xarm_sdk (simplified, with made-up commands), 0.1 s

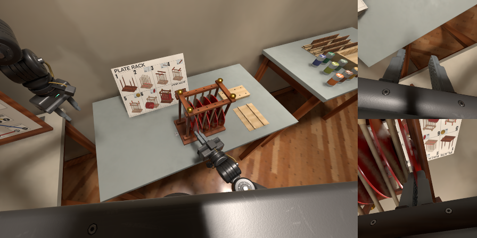R 440 -119 931, 89 45 -8, -45 89 2, 4. L 482 380 1092, 0 0 -100, -89 45 0, 40. Base. Head -4 56. Camera 122 -5 1540, 56 -4 -83, -8 -100 0
right.set_servo_cartesian([440.3, -118.9, 931.1, 167.9, 85.4, -165.0])
right.set_gripper_position(28)
left.set_servo_cartesian([481.8, 380.4, 1092.0, -179.7, -0.1, -116.9])
left.set_gripper_position(313)
base.move(0.0, 0.0, 0.0)
head.move(-4.3, 56.1)

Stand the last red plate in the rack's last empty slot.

right.set_servo_cartesian([456.7, -113.4, 924.0, 167.7, 85.9, -165.3])
right.set_gripper_position(0)
left.set_servo_cartesian([481.3, 380.5, 1092.3, -179.7, -0.1, -116.9])
head.move(-4.2, 56.1)
